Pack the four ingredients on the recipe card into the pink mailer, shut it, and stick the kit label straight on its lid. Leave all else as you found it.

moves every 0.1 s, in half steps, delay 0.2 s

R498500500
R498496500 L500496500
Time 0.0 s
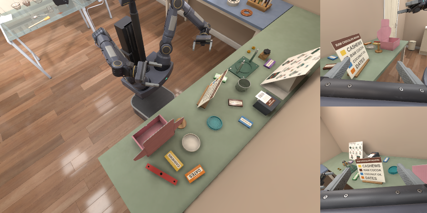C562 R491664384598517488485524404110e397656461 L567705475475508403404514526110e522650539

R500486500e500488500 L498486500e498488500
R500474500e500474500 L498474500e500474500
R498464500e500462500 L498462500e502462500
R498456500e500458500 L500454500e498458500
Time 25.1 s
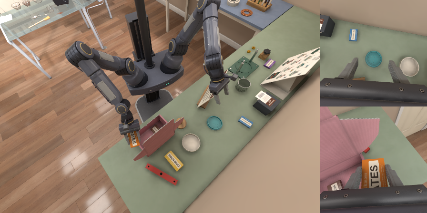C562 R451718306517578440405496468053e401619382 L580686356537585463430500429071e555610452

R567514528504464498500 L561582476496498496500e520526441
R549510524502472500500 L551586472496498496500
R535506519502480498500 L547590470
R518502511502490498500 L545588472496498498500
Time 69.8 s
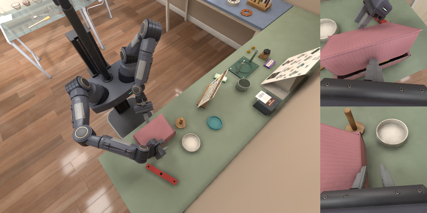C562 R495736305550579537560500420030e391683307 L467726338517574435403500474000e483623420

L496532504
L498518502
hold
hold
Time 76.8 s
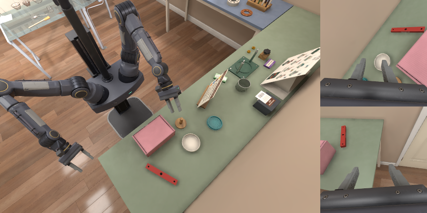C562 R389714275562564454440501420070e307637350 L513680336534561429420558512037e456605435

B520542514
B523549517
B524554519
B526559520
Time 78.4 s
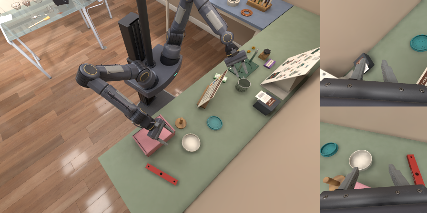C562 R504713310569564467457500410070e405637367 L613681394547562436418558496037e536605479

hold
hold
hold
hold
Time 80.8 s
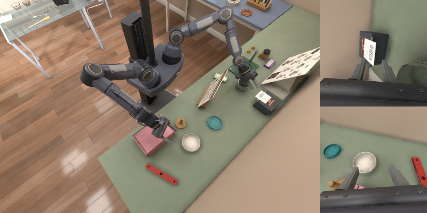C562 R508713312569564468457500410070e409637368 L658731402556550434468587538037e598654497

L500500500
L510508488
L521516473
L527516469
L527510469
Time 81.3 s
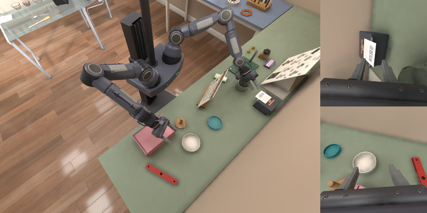C562 R508713312569564468457500410070e409637368 L660733400556550433468587538037e599655496

L521504475
L517498479500500500494
L512496490
L504496496
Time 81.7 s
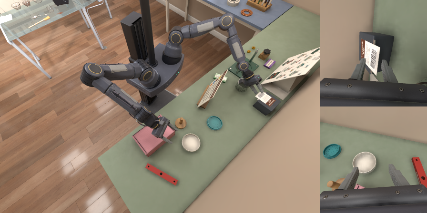C562 R508713312569564468457500410070e409637368 L666735393556550434468587538037e600660487

L500498500500500500494
L500498502
L500498502500500500494
hold
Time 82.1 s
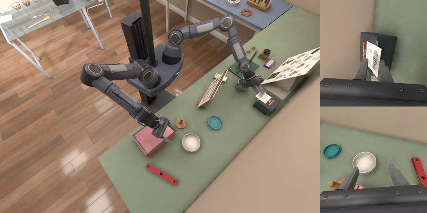C562 R508713312569564468457500410070e409637368 L667735392555550434468587538025e600660486

L498498502500500498494
hold
L498500502500500500496
L500498502
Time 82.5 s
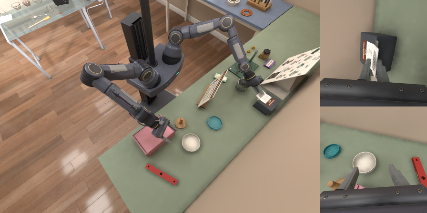C562 R508713312569564468457500410070e409637368 L666735392556550434468587538013e600660486

L500498502500500500497
hold
L498498502500500500497
hold
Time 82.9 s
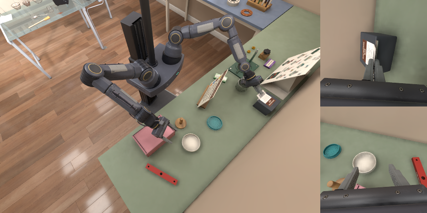C562 R508713312569564468457500410070e409637368 L667735392556550434468587538002e600660486

hold
L500488500
L504472498
L510450490
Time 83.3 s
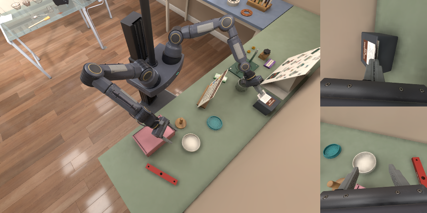C562 R508713312569564468457500410070e409637368 L667734392556550434468587538000e600660485

L513442486
L513426486
L505416484
L485420469
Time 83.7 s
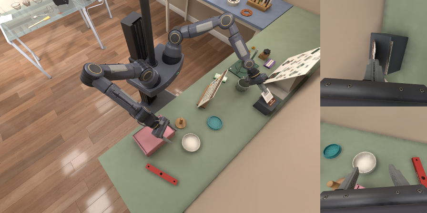C562 R508713312569564468457500410070e409637368 L669724389556550434468587538000e597654482

L464428449
L450438436
L448446434
L456460448
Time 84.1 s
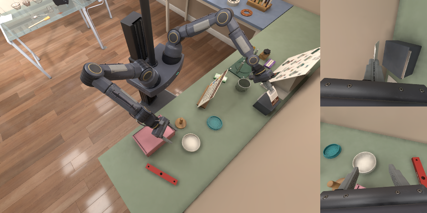C562 R508713312569564468457500410070e409637368 L663706379556550434468587538000e586639470

L471472465
L487486484
hold
L500500504
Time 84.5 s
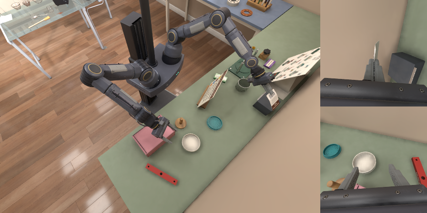C562 R507713312569564468457500410070e409637368 L657700370556550434468587538000e578635462

hold
hold
B495496493
B487490480
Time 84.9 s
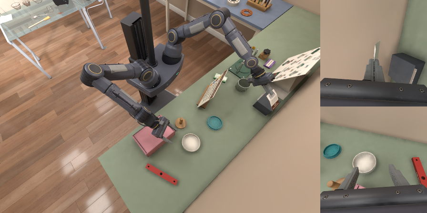C562 R508713312569564468457500410070e409637368 L656700370556550434468587538000e577634461

L492496502 B477484466
B468479454
B461475444
B455471436
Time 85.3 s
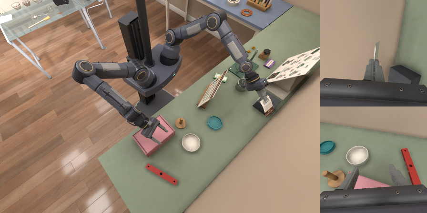C562 R488713310567564462451500413070e397637373 L640701357550550430471586541000e570634456

B450468429
B448467426
B448467425
B452469430
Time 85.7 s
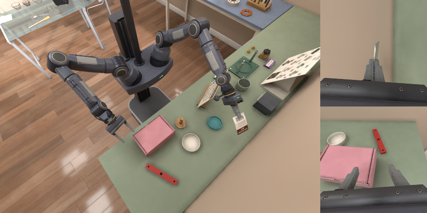C562 R433714314558564450435500424070e359637392 L592700330536550421479587546000e545634441

B455472435
B460475441
B468479453
B476484465
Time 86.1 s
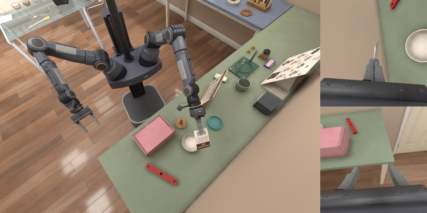C562 R374713332546564438419501441070e315637428 L533700312517550415490587549000e507634429

B486490480
hold
hold
hold
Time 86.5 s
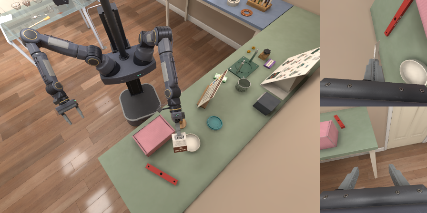C562 R357713340541564435415500447070e305637440 L513700309511550414494587550000e496635428

hold
hold
hold
hold
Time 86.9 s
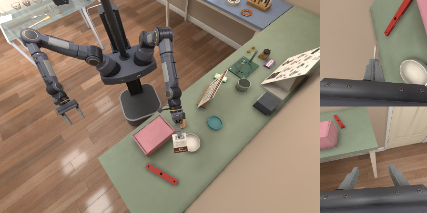C562 R357713340541564435415500447070e305637440 L514700309511550414494587550000e496634428

L491500520500496500500
L477502541500494500500
L458502562500488500500
L447508576500484500500
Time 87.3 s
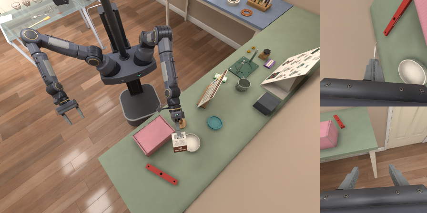C562 R357714340541564435415500447070e305637440 L511701312513550414493587550000e494631430

L433512576500480500500
L426518571500476500500
L420520559500474500500
L418522551500474500500
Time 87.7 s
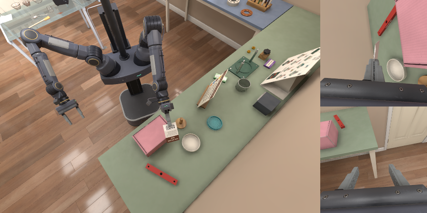C562 R357713340541564435415500447070e305637440 L498703328525550417486587548000e477621434

L414524545500472500500
L417522533500470500500e368522503
L432520498498470500500e413536485
L453522466500470500500e459550461
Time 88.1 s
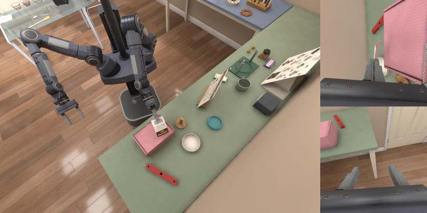C562 R357713340541564435415500447070e305637440 L482708336539550423477587545000e455621435

L478532453502476500500
L494540456502484502500
L499542480
L494542502498498500500
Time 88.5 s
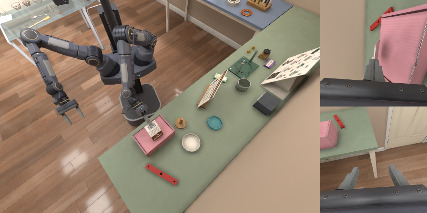C562 R357714340541564435415500447070e305637440 L473715328554550432469586540000e444633426

L491540514
L489536518
L491532516
L491530514
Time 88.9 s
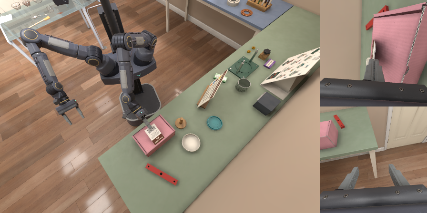C562 R357713340541564435415500447070e305637440 L472723329555550433469587539000e441638424

L494528510
L498520506
L500510504
hold
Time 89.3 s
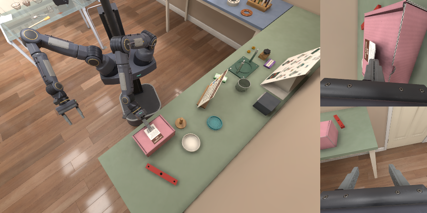C562 R357713340541564435415500447070e305637440 L470730331554550433469587539000e437642423

hold
L502498504500500500512
hold
hold
hold
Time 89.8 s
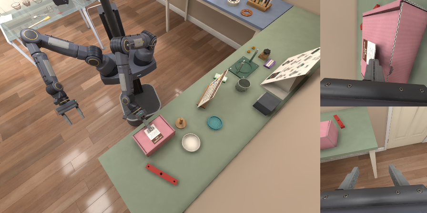C562 R357713340541564435415500447070e305637440 L470731331554550432469587539000e437642422

hold
hold
hold
hold
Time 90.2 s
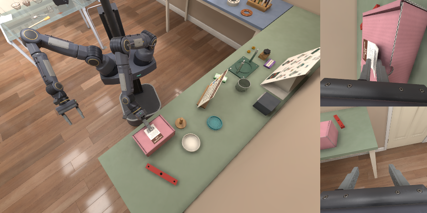C562 R357713340541564435415500447070e305637440 L470731331554550433469587539012e437642422

L500498504
L491498514
L483496527
L477490531502500502500e487482518
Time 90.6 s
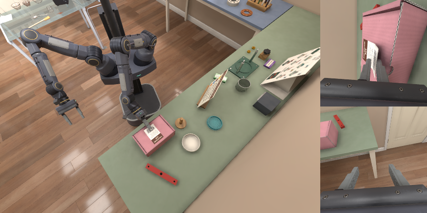C562 R357714340541564435415500447070e305637440 L469731332555550433469587539012e436642423

L481486527506500506500e501476516
L502486502510500510500
L521488477512500510500
L529500471508500508500
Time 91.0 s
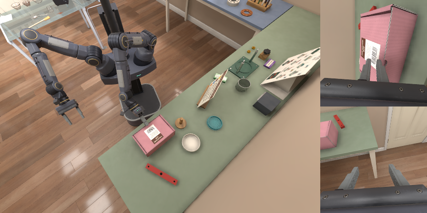C562 R357713340541564435415500447070e305637440 L465729336553553434466585541012e435638426

L519514481
L508520492
L504516496
L512496492
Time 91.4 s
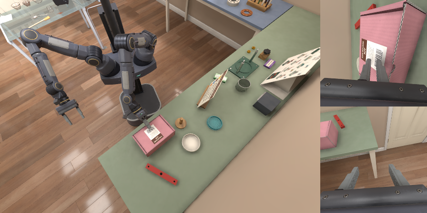C562 R357713340541564435415500447070e305637440 L470730331551559437463581546012e444638422

L519480483
L527484471
L531496467
L523510475
